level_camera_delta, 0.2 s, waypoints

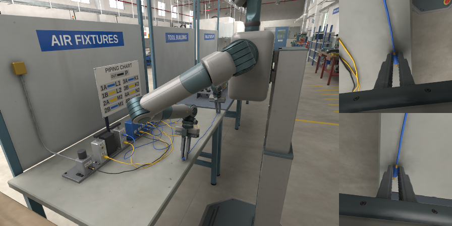R 402 609 1605, 16 94 30, -89 0 46, 13. L 53 610 924, -15 94 -31, 89 -1 -46, 13. Base. Camera 1448, -2 35 94, 100 5 0

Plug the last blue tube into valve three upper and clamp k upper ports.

R480473484501493501487 L491476503500505500487 B500500500
